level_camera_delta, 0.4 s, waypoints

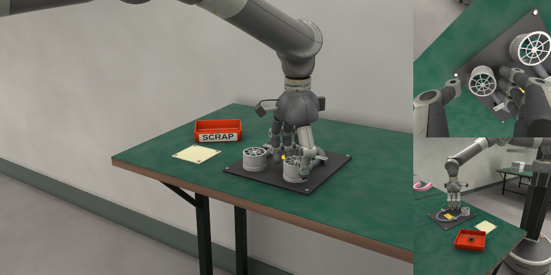R 190 455 1013, 0 100 0, -19 0 98, 70, tips 0 -48 176, 30 44 178, 0 46 179, -30 44 178. Camera 508, -2 36 93, 100 5 0

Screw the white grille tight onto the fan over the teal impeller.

R501499500500437500499t500500500i500500500m500500500r500500500
